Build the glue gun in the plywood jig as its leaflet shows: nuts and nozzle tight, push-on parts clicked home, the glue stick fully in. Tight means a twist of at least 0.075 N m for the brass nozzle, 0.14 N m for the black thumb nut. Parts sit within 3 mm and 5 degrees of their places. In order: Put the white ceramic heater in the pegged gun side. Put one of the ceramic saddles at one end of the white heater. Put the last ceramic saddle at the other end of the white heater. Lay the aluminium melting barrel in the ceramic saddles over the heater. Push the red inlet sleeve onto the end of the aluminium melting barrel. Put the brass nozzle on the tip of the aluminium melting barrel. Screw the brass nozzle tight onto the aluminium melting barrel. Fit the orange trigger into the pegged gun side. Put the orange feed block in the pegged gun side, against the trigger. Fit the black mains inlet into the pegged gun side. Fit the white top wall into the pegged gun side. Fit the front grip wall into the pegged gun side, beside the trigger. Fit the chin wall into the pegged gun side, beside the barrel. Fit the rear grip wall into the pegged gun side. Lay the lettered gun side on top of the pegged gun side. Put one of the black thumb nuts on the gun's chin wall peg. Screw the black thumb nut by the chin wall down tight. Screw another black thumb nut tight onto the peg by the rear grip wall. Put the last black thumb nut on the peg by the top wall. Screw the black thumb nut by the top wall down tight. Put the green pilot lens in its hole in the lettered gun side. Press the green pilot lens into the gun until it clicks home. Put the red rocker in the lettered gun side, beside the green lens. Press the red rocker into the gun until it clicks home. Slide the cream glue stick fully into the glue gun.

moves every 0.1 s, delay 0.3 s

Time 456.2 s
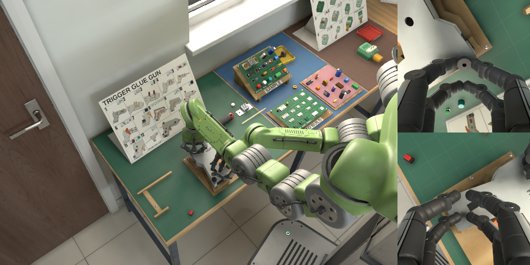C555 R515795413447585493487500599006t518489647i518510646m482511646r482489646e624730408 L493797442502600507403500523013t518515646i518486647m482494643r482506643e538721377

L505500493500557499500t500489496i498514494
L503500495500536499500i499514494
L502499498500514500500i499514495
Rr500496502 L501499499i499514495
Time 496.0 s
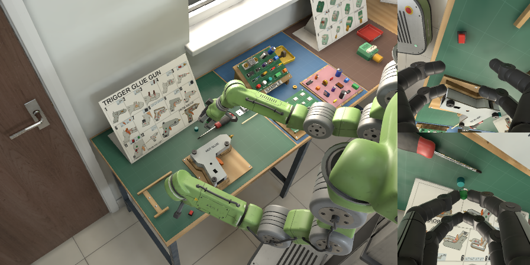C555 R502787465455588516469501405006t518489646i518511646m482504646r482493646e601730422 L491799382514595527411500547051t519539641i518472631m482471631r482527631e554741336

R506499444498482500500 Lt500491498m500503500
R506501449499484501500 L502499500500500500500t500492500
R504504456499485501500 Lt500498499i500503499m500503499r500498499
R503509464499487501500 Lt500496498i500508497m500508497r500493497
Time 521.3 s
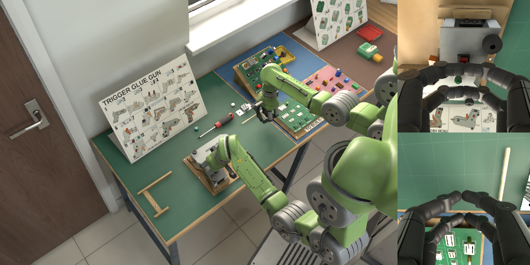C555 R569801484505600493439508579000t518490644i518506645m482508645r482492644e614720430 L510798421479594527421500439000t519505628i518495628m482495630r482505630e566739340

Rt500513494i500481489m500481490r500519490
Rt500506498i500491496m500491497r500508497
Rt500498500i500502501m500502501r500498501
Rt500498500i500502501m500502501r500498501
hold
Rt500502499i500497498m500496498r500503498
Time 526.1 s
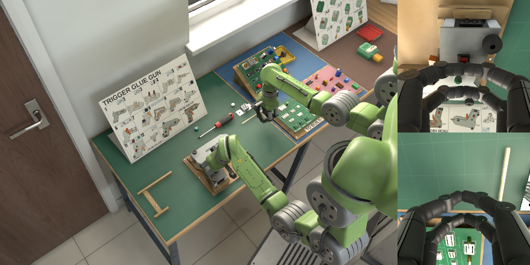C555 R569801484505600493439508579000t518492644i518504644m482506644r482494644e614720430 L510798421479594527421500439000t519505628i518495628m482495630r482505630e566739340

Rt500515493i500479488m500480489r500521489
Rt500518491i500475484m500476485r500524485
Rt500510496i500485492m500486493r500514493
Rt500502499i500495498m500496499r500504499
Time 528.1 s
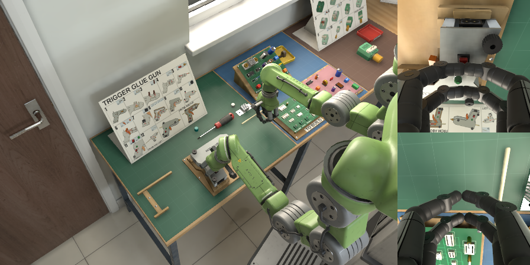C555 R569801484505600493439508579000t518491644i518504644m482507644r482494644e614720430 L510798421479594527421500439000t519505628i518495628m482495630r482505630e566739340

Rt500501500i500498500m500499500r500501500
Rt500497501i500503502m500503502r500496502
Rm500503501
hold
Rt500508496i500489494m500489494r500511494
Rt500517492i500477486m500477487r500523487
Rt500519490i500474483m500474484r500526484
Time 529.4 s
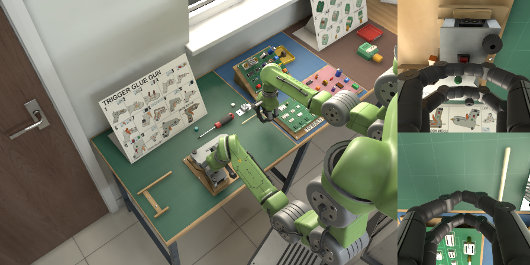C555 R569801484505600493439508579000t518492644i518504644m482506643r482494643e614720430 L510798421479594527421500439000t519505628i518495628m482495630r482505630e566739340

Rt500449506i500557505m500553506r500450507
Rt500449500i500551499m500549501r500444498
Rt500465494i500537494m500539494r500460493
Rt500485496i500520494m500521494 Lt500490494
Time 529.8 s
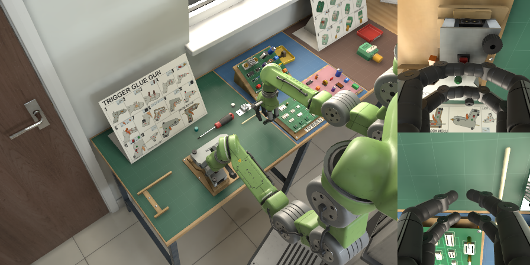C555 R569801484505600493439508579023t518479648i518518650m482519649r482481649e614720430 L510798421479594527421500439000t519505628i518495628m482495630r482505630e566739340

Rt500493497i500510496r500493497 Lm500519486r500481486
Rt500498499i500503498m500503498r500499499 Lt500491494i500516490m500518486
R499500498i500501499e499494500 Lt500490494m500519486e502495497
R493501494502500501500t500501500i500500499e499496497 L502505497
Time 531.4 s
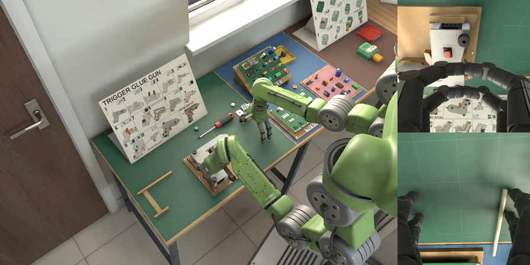C555 R558810476501600500439501579126t518429647i518571647m482571647r482429648e612723427 L507785410479594527421500439000t519506629i518496629m482495630r482505630e569735334

Rt500525503i500460503m500460503r500539503 Lt500502500i500499500m500502499r500498498
R501502499500499500500t500520501 Lm500502499r500498498
Rt500509499i500483499m500485499r500517499 L501500500m500502498
Rt500480495i500528494m500530495r500473494 Lt500498499i500503498m500505496r500494496
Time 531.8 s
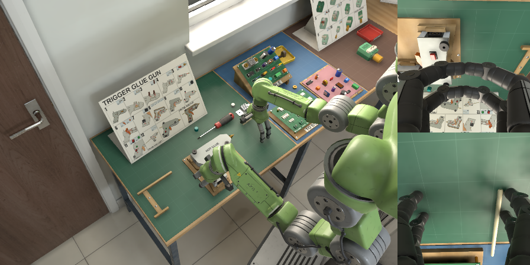C555 R558810477500600500439500579098t518442650i518556651m482555651r482444651e612723427 L504779399479594528421500439000t519507629i518495629m482495630r482506631e572734330

Rt500478496i500537493r500465493 Lt500493496i500511493m500512491r500487491
Ri500539491m500527496r500463491 Lt500488492i500517488m500518486r500482486
Rt500494499i500517494m500516496r500488496 Lt500493496i500510493m500512492r500488491
Ri500499500m500509497r500502501 L501499499t500498499i500504498m500506497r500494496
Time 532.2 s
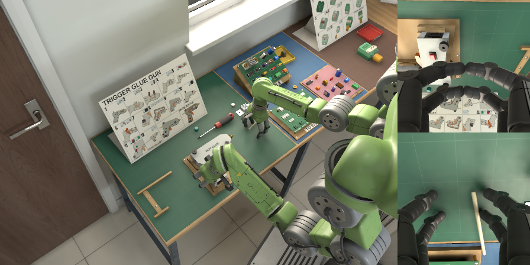C555 R558810476500600500438500579088t518444649i518548650m482547650r482450650e612723427 L504780399479594527421500439000t519508629i518495629m482494629r482506630e572734330

Ri500492503m500503499r500507503 Lt500502501i500498501m500499500r500501500
Rt500501500m500498501 Lt500502501i500498501
Rt500504500i500493502m500494501r500505501
R500499500t500505501i500492502m500492502r500506502 Lt500498499i500502498m500503498r500496497
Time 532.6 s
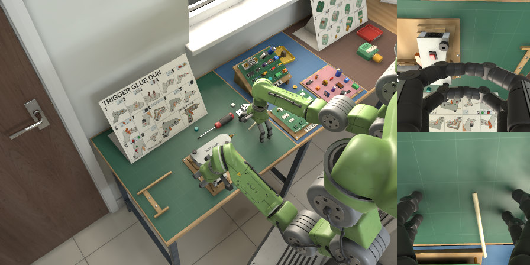C555 R558811476500600500438500579121t518434647i518571644m482569645r482431645e612723427 L504780400479594527421500439000t519507629i518495628m482495629r482506629e572734330

Rt500511502i500482503m500482503r500517503 Lt500493495i500510493m500511492r500489492
Rt500500499i500499500m500499500r500501500 Lt500489492i500517488m500517487r500483487
Rt500503501i500490501m500490501r500510501 Lt500492494i500513491m500514490r500486490
Rt500495499i500507498m500507498r500494498 Lt499496498i500507496m500507496r500493496
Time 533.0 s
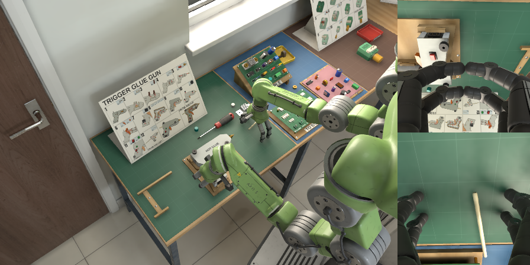C555 R558810476500600500438500579108t518438647i518562647m482562647r482438648e612723427 L504779399479594527421500439000t519508629i518494628m482494629r482506629e572734330

Ri500507498 Lt499501501i500501500m500501500r500499500
Rt500500499i500502499m500502499r500498499 Lt500503501i500497501m500498501r500502501
Ri500500499m500500499r500500499 Li500497501m500498501
Rt500505500i500498500m500498500 Lt500501500
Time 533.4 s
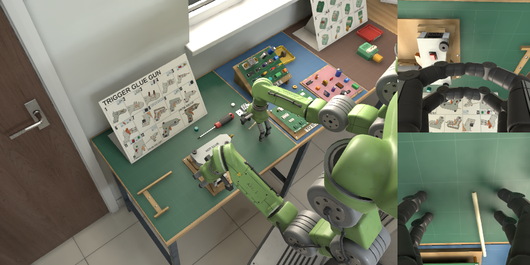C555 R558810476500600500438500579103t518439647i518558647m482557648r482442648e612723427 L504780399479594527421500439000t518507628i518496628m482495627r482506628e572734330

Ri500497500m500498500r500502500 Lt500495498i500507497m500506496r500493496
R500499500t500509501i500488502m500488502r500512502 Lt500499502i500500502m500497502r500502502
Rt500499500i500498500m500498500r500502500 Lt500499502m500497502
Rt500502500i500493500m500493500r500507500 Lt500499501i500499502r500503502
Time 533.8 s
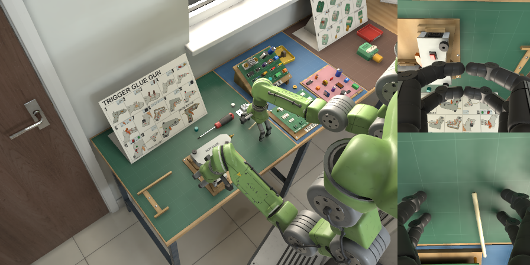C555 R558810476500600500438500579101t518442647i518560646m482559647r482440647e612723427 L504780399479594527421500439000t519509629i518493629m482493629r482508629e572734330

Rt500497499i500503499m500504499r500497499 Lt500498500m500500501r500500501
Rt500500499i500500499m500501499r500500499 Li500501500r500498500
Rt500501500i500498500m500498500r500502500 Lm500502501
Rt500503500i500497500m500497500r500502500 Lm500503500r500498500
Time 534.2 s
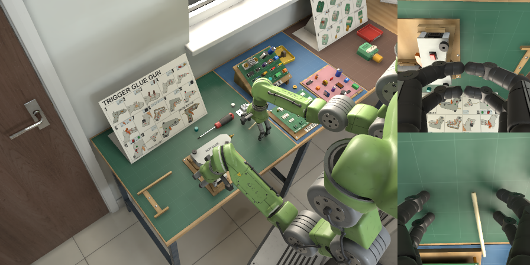C555 R558810477500600500438500579091t518445647i518553647m482552647r482447647e612723427 L504780399479594527421500439000t519508631i518493631m482491630r482509630e572734330

Rt500505500i500495500m500495500r500504500 Lt500498498i500504497m500503498r500497498
Rt500510500i500486500m500487500r500513500 Lt500493495i500512492m500510493r500490493
Rt500516500i500477499m500478499r500523499 Lt500492494i500513491m500511491r500488491
Rt500515499i500479498m500480498r500520498 Lt500497498i500506497m500504497r500495497
Rt500495500i500508500m500508500r500492500 Lt500501500i500500499m500499500r500501500
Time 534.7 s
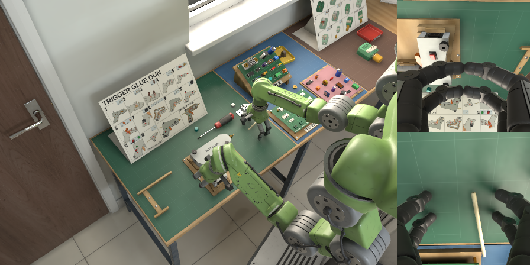C555 R558810477500600500438500579085t518449647i518550646m482550647r482450647e612723427 L504780399479594527421500439000t519507630i518494630m482493630r482506630e572734330

R500499501t500491500i500513501m500512501r500488501
R499499502t500494500 Li500500499
R498500502t500502498i500502499m500501499r500499499 Lr500499500
R498500502t500506500i500492500m500492500r500508500
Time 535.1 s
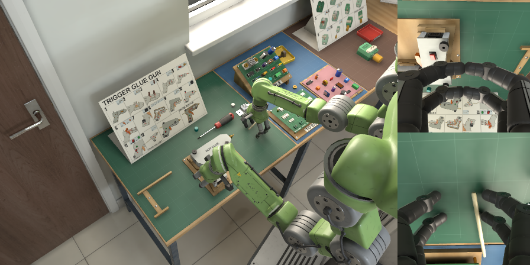C555 R558810477500600500438500579070t518455647i518541647m482542647r482458647e611723427 L504780399479594527421500439000t519507630i518494629m482492629r482507629e572734330

R498500503t500512499i500482497m500483497r500518497 Lt500497498i500505498m500504498r500496498
R498499503t500518498i500474494m500474494r500526494 Lt500492495i500512493m500511493r500489493
R498499503t500516497i500477493m500477493r500523493 Lt500491494i500513492m500513492r500487492
R499499502t500512496i500484493m500484493r500516493 Lt500496498i500506497m500506497r500494497
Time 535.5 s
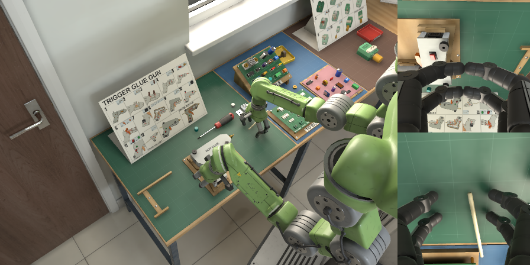C555 R557810478500600500438500579059t518461646i518536646m482536646r482464646e610723428 L504780399479594527421500439000t519507630i518494629m482493629r482506629e572734330

R498499503t500486498i500520499m500520499r500480499 Lt500501500i500499500m500500501r500500501
R498499503t500486495i500519494m500519494r500481494
R498500503t500497492i500507492m500507492r500493492 Lt500501500
R498500502t500505490i500502492m500501492r500498492 Lm500500499r500500499
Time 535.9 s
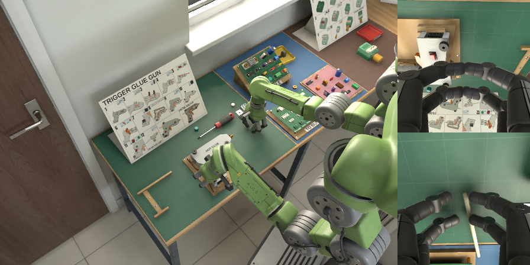C555 R556810479500600500438500579021t518477642i518514638m482514638r482486639e609723429 L504780399479594527421500439000t519506629i518495629m482493629r482505629e572734330

R498499503t500502496i500504498m500504498r500496498 Lt500495497i500507496m500507495r500493495
R498499502t500498498i500500499m500500499r500500499 Lt500490493i500514490m500514489r500486489
R498499503t500504497i500495499m500496499r500505499 Li500514490m500514490r500486490
R498499503t500502497i500497499m500497499r500503499 Lt500496497i500508495m500508495r500492495
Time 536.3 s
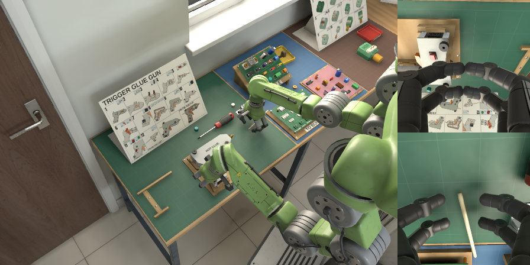C555 R555810481500600500438500579044t518470633i518530631m482530631r482470632e608722431 L504780399479594527421500439000t519507629i518494629m482493629r482506629e572734330

R498499503t500505499i500495500m500495500r500505500 Lt500501500i500501499m500502499r500498499
R498500502t500505500i500495500m500495500r500505500 Lt500503501i500498501m500499501r500501501
R498499503i500495500m500495500r500505500
R498499503t500503500i500495500m500495500r500505500
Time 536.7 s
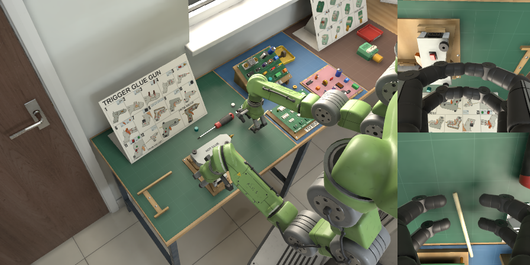C555 R554810482501600500438500579039t518472631i518527631m482527631r482473631e606722432 L504780399479594527421500439000t519507628i518495628m482493628r482505628e572734330

R498499503t500505500i500495500m500495500r500505500 Lt500495497i500507496m500507495r500493495
R498499502t500503500i500495500m500495500r500505500 Lt500501501i500498502m500499501r500501501
R499499502t500503500 Lt500499502i500499503m500501502r500500502
R499499501t500503500 Li500499502
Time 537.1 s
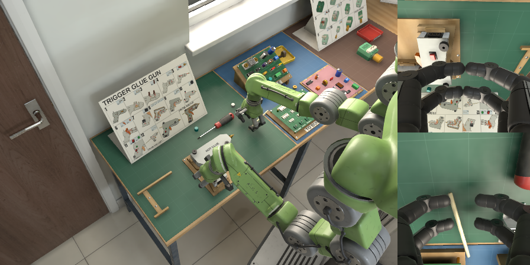C555 R553810484501600500438500579028t518477631i518521631m482521631r482479631e605722433 L504780399479594527421500439000t519509629i518494629m482492629r482507629e572734330

Rt500501500 Lt500497501i500501501m500502501
Rt500502499i500495498m500495498r500505498 Lt500497497i500506496m500506496r500494496
Rt500502500i500499500m500499500r500501500 Lt500492493i500514490m500514490r500486490
R502500499500499500500t500502499i500497499m500497499r500503499e499495501 Lr500486490e500494500
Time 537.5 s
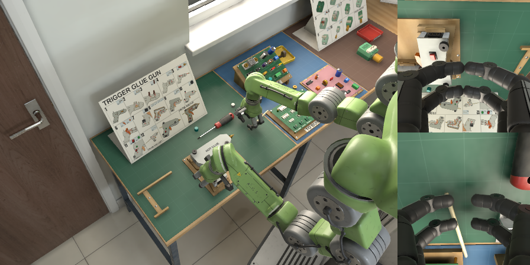C555 R552810484500600500438500579020t518481631i518517631m482517631r482483631e604721434 L504780399479594527421500439000t519508631i518493631m482493631r482507631e572734330

R506501494500493501500t500501500i500502501m500502501r500498501 Lt500497498i500506496m500507496r500493496
R510504489500487501500 Lt500501500i500500501m500501499r500498499
R511509489500487500500 Lt500502500r500499499
R507509493500491500500t500503500i500497500m500497500r500503500 Lm500501499
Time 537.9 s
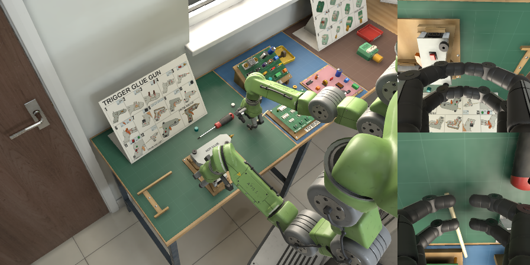C555 R552810484500600500435500576015t518483630i518514630m482515630r482486630e605720434 L504779400479594527421500439000t519506629i518495629m482494630r482506630e572732330

R503507496t500505500i500495500m500495500r500505500 Li500500499
R501504498t500505500i500495500m500495500r500505500 Lt500497499i500504497m500505497r500495497
Rt500504500i500495500m500495500r500505500 Lt500492495i500511492m500512492r500488492
Rt500503500i500495500m500495500r500505500 Lt500488492i500517488m500517487r500482487
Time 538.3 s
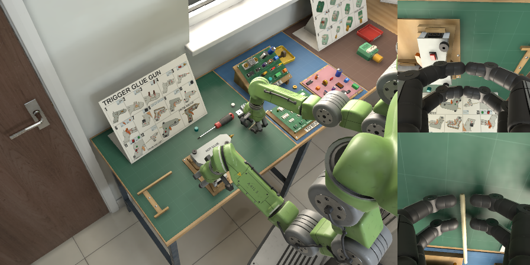C555 R556814481500600500426500567014t518485630i518515630m482515631r482485631e608722431 L504779399479594527421500439000t519509629i518494630m482493630r482506630e572732330

Rt500503500i500495500m500495500r500505500 Lt500493496i500511493m500512492r500488492
Rt500504500i500499500m500500499r500500499 Lt500498499i500504498m500505497r500495497
Rt500501499i500497498m500497498r500504498 Lt499502501i500498501m500499500r500501500
Rt500502498i500494496m500494496r500506496 Lm500499500
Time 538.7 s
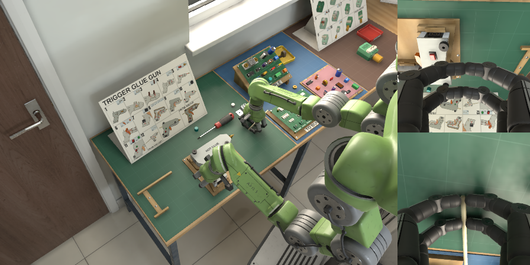C555 R555814481500600500426500567003t518490631i518509631m482509631r482491631e608723431 L504780399479594527421500439000t519506628i518496628m482494629r482505628e572732330

R501500500 Lt500501500r500501500
Lt500498499i500503498m500503498r500497498
Lt500493495i500510493m500511493r500490493
Ri500495497 Lt500489492i500516488m500517488r500483488
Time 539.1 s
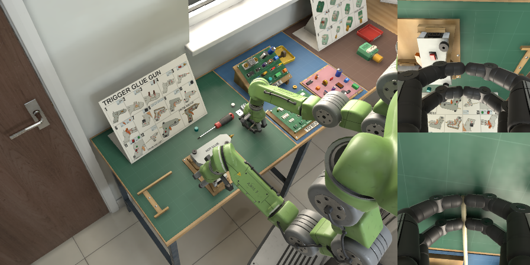C555 R555814481500600500426500567002t518491630i518508631m482509630r482491631e608723431 L504780399479594527421500439000t518509629i518494629m482492629r482507629e572732330

Lt500492494i500512491m500513491r500487491
R501499499 Lt500497498i500506496m500506496r500494496
R501497499 Lt500502501i500499500m500499500r500500501
R500494500 Lt500503501i500497501m500498501r500502501
R500492500t500503498i500494497m500493497r500507497 Lt500502501r500502501
R500489499i500493496m500492496r500508496 Lt500499499i500501499m500502498r500498498
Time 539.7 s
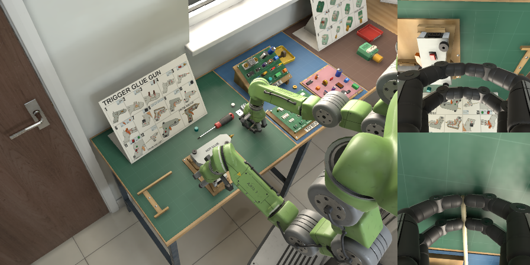C555 R556814480500600500426500567001t518491630i518508630m482509631r482491631e608723431 L504780399479594527421500439000t518507628i518496628m482494628r482505628e572732330

R501487499t500504497i500492495r500509495 Lt500493496i500510494m500510493r500490493
R501484500i500491495m500491495 Lt500488493i500517489m500516488r500484488
R499483498t500505497i500490494m500490494r500510494 Lt500491495i500513492m500513492r500488492
R492484493500503500500t500505496m500489493r500511493 Lt500496498i500507496m500507496r500493496
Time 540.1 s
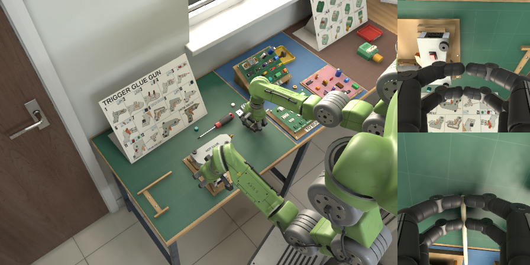C555 R555811481500600500426500567001t518491630i518508631m482509631r482491631e609721430 L504780399479594527421500439000t518509628i518494628m482493628r482506628e572732330

R483488485500506500500t500506496i500489493r500512493 Lt500501501i500501500m500500501r500500501
R475488479500508500500i500488492m500488492r500513492 Lt500503502i500497502m500497502r500503502
R470486475500510500500
R465483471500512500500
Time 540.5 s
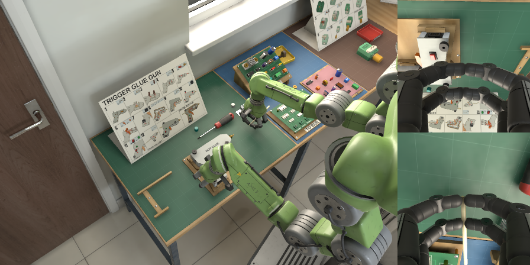C555 R553804479500600500428500569001t518491630i518508630m482508631r482491631e608719429 L504780399479594527421500439000t518507628i518496628m482494627r482505627e572732330

R462482468499513500500 Lt500495497i500507496m500507496r500493496
R460481467499513500500 Lt500490494i500515490m500515491r500486491
R462482468500513500500e478495494 Lt500489492i500517488m500517489r500484489e500499500
R467484472500512500500e480498494 Lt500494496i500510494m500511494r500489494e500498500
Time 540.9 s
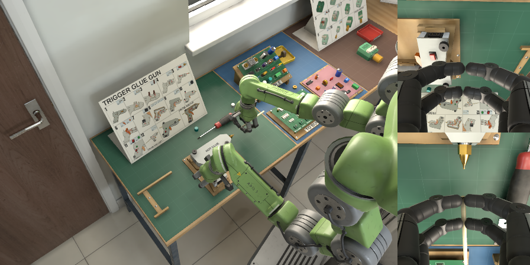C555 R540799468500600501439500579001t518491630i518508630m482508631r482491631e601715427 L504780399479594527421500439000t518509629i518493629m482491629r482507629e572732330

R472486476499510501500 Lt500498499i500504498m500504498r500496498
R477488481499508501500 Lt500503502i500498502m500498502r500502502
R483492485500506500500 Li500497501m500498501
R491495491500503500500
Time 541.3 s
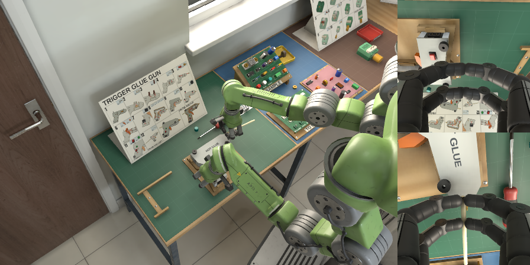C555 R525792455500600500454500589001t518491630i518508630m482508631r482491631e593713424 L504780399479594527421500439000t518507628i518496628m482494628r482505627e572732330

Lt500497499i500503498m500503498r500497498
Re501504500 Lt500492495i500511493m500511493r500489493e499499501
Lt500488492i500517488m500517488r500483488
Lt500491494i500513491m500513491r500487491
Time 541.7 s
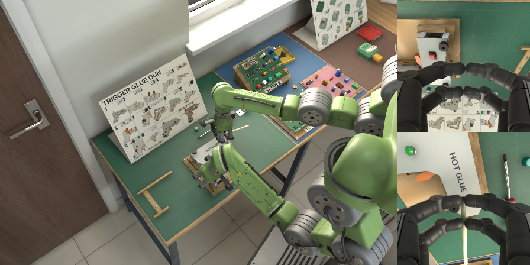C555 R518789450501600500461500592001t518491630i518508630m482508631r482491631e589711423 L504780399479594527421500439000t518509630i518493629m482492629r482507629e572732330

Lt500496498i500507496m500508496r500492496 B500501501
Lt500501500i500501499m500502499r500498499 B506505510
Lt500503501i500498501m500499501r500501501 B515513527
B525522545
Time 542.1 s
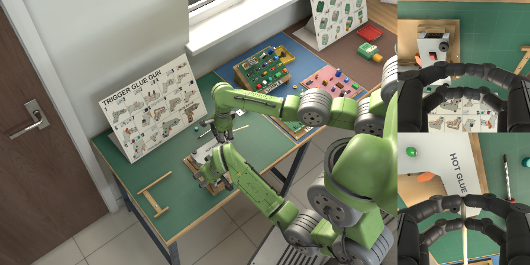C555 R518789450500600500461500592001t518491630i518508630m482508631r482491631e589712423 L504780399479594527421500439000t518506628i518495628m482493628r482506628e572732329

B531529558
Lt500495497i500507496m500507495r500493495 B534532563
Lt500490494i500514491m500514490r500487490 B532531560
Lt500488493i500516489m500516488r500485488 B527525549
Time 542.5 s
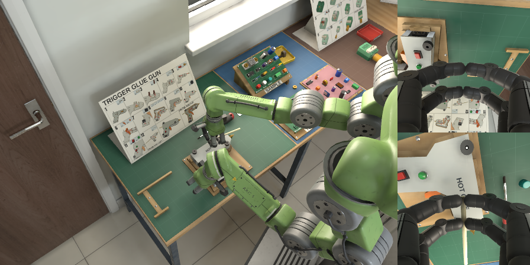C555 R502789440499600500452500588001t518491630i518508630m482508631r482491631e570712418 L492779388476594525427499432000t518509629i518494629m482492629r482507629e564732323

Lt500493496i500510494m500510493r500490493 B518516533
Lt500498499i500504498m500504498r500496498 B507506514
Lt500503501i500498501m500499501r500501501
Lt500503501
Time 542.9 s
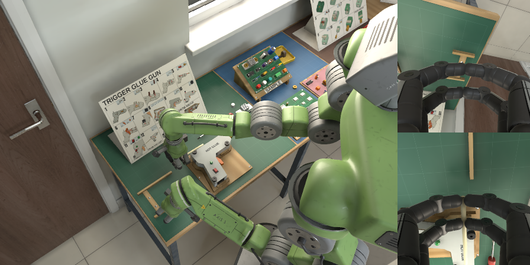C555 R470790416501600500439500579001t518491630i518508630m482508631r482491631e546712408 L469780364474594522439501421000t518506628i518496628m482493628r482506628e554732313

Lm500499501r500501501
Lt500498499i500503498m500504498r500497498
Lt500492495i500511493m500511492r500489492
Lt500488493i500516489m500516488r500484488
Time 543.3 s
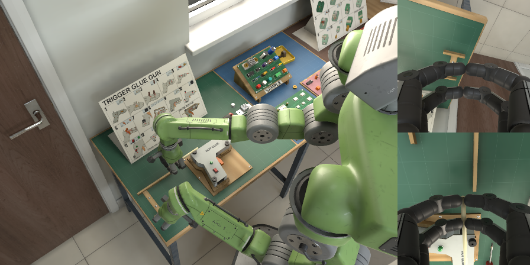C555 R471789416500600500438500578001t518491630i518508630m482508631r482491631e546712408 L471779363472594521439500420000t518509629i518494629m482492629r482507629e554732313

Lt500492495i500512493m500512492r500488492
R503498500 Lt500497498i500506496m500507496r500493496
Lt500501501i500500501m500501500r500499500
Lt500503501i500497501m500498501r500501501
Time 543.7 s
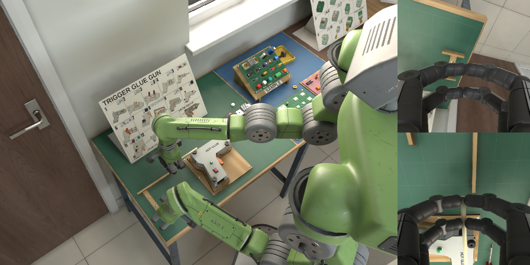C555 R469789415500600500438500578001t518491630i518508630m482508631r482491631e546712408 L469780362473594521439500420000t518506628i518496627m482494628r482506628e554732313

R497506497 Li500497501
R493514491e491509497 Le499499501
R491523488 Lt500494497i500508495m500507495r500493495
R491528488 Lt500489494i500515490m500515490r500486490
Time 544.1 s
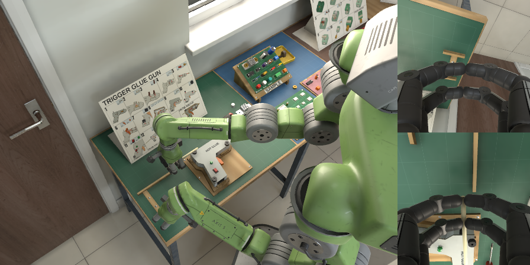C555 R470789415500600500438500578001t518491630i518508630m482508631r482491631e545712408 L469779363473594521439500420000t518509629i518494629m482492629r482507629e554732313

R494528491 Lt501489493i500516489m500516489r500484489
R498525495 Lt501494497i500510495m500510495r500490495
R500517499 Lt500499500i500504499m500505499r500496499
Lt500503502i500498502m500499501r500501501
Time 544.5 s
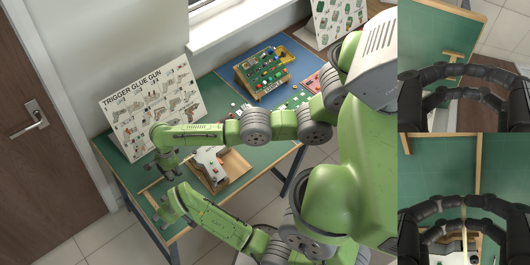C555 R466798411501600500438500578001t518491630i518508630m482508631r482491631e541715407 L469780362473594521439500420000t518507628i518495627m482493627r482506627e554731313

Li500498501
hold
Re498494500 Lt500498499i500503498m500504498r500496498e500494500
R505500502500501500500 Lt500492495i500511493m500512493r500489493
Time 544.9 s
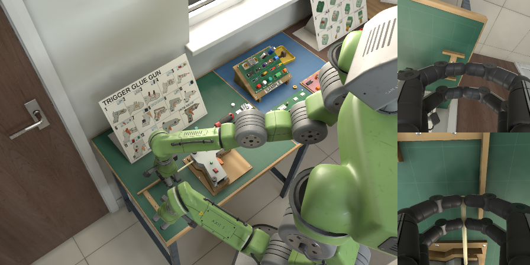C555 R465805410500600500438500578001t518491630i518508630m482509631r482491631e538717406 L469780362473594521439500420000t519509629i518494629m482493629r482506629e554731313

R511501507500502500500e510505502 Lt500488492i500516488m500517488r500484488
R518502511e518513504 Lt500492494i500512492m500513491r500487491
R518499513 Lt500497498i500506496m500507496r500493496
R519499513501500500500 Lt500502500i500499500m500500501r500500501
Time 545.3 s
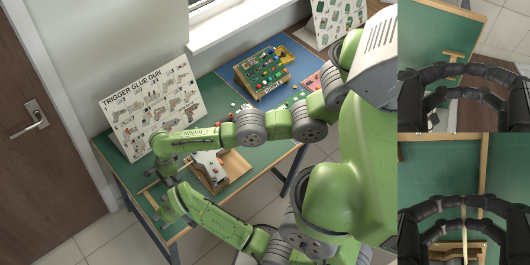C555 R467806411500600500439500579001t518491630i518508630m482509631r482491631e540716407 L469780362473594521439500420000t519507628i518496628m482493628r482505628e554730313

R517500513 Lt500503501i500497501m500498501r500503501
R512500509 Lm500498500
R506500504 Li500499501m500499500r500501500
Lt500495497i500508496m500508495r500492495
